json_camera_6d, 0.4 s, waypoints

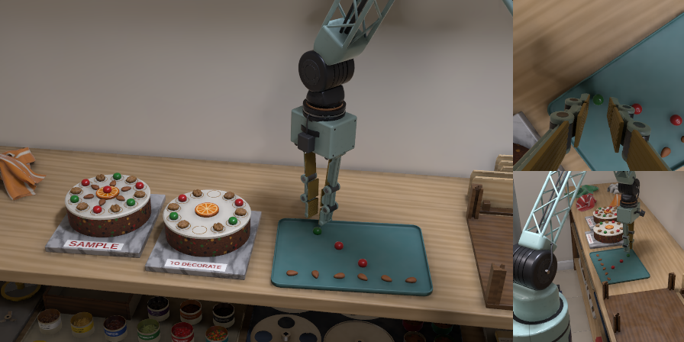R 140 88 1536, 0 88 48, 67 36 -65, 31. Camera 883, 0 -88 -48
{"arm": {"position": [0.140, 0.088, 1.536], "rotation": [0.739, -0.324, 0.591, 0.674, 0.358, -0.646], "gripper": 0.031}}

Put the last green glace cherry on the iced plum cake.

{"arm": {"position": [0.140, 0.121, 1.554], "rotation": [0.739, -0.325, 0.590, 0.674, 0.357, -0.647], "gripper": 0.031}}
